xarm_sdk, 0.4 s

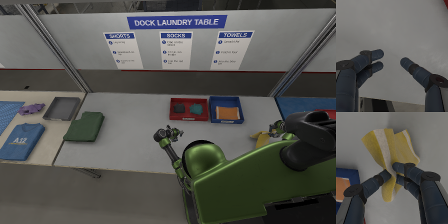R 343 -447 193, 10 -1 -100, -99 7 -10, 0, tips 0 -8 144, 12 9 146, -12 8 145. L 444 235 138, 12 -32 -94, 33 -88 34, 28, tips 0 23 145, 12 -22 146, -12 -22 146. Base. Camera -43 331 1248, 55 -4 -83, -14 -99 -5
right.set_servo_cartesian([343.1, -447.3, 192.6, -174.3, -0.2, -93.9])
right.set_gripper_position(0)
right.move_thumb(0.0, -8.2, 144.3)
right.move_index(11.5, 9.0, 145.7)
right.move_middle(-11.5, 8.1, 145.4)
left.set_servo_cartesian([444.3, 234.7, 137.5, 159.9, -0.3, 20.3])
left.set_gripper_position(186)
left.move_thumb(0.0, 22.8, 145.4)
left.move_index(11.5, -21.9, 146.4)
left.move_middle(-11.5, -21.8, 146.4)
base.move(0.0, 0.0, 0.0)

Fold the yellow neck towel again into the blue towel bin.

right.set_servo_cartesian([386.8, -452.8, 229.0, -171.2, -1.9, -77.7])
right.move_thumb(0.0, 14.3, 131.4)
right.move_index(11.5, -9.0, 137.0)
right.move_middle(-11.5, -9.3, 136.8)
left.set_servo_cartesian([444.4, 234.5, 137.4, 159.9, -0.3, 20.3])
left.set_gripper_position(187)
left.move_thumb(0.0, 23.0, 145.9)
left.move_index(11.5, -21.5, 146.2)
left.move_middle(-11.5, -21.5, 146.3)
